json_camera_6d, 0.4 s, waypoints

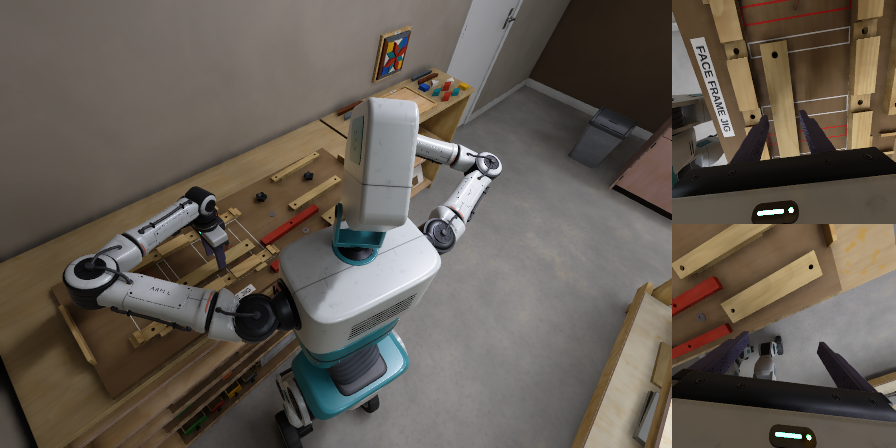R 131 -93 1188, -10 64 76, 97 -10 22, 128. L -377 107 1065, -11 65 76, -71 -59 40, 57. Base. Camera 984, 11 -64 -76
{"right": {"position": [0.131, -0.093, 1.188], "rotation": [-0.218, -0.760, 0.613, 0.970, -0.103, 0.218], "gripper": 0.128}, "left": {"position": [-0.377, 0.107, 1.065], "rotation": [-0.700, 0.489, -0.520, -0.705, -0.587, 0.397], "gripper": 0.057}, "base": [0.000, 0.000, 0.000]}

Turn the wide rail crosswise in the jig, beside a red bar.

{"right": {"position": [0.131, -0.093, 1.188], "rotation": [-0.219, -0.760, 0.612, 0.970, -0.103, 0.218], "gripper": 0.128}, "left": {"position": [-0.380, 0.128, 1.090], "rotation": [-0.706, 0.488, -0.512, -0.700, -0.590, 0.403], "gripper": 0.057}, "base": [0.000, 0.000, 0.000]}
